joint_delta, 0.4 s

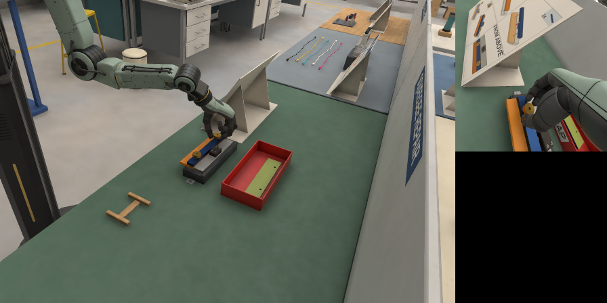R joints 38 9 89 21 -68 -37, 555 -266 77, 0 -1 -100, 100 -7 0, 30, tips 20 31 149, 31 81 150, 8 81 150, -13 48 78. Torso joints 825. Base. Camera 118 -1179 712, 38 72 -57, 91 -41 10

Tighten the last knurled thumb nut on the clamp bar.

R542593369639354157499t500500500i500500500m500500500r500500501 B500500500
